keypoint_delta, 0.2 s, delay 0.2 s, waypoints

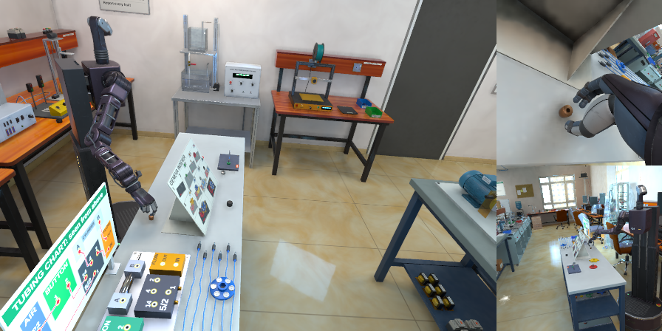R -362 824 946, 0 100 0, 93 0 -38, 31, tips 12 17 104, 20 61 105, 5 61 105, -8 34 56, -18 33 50. Base. Camera 868, 4 51 86, 100 -9 0

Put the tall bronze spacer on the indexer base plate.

R506525503495500501503500497t499499500i500500500m500500500r501500500l500499499 B500500500
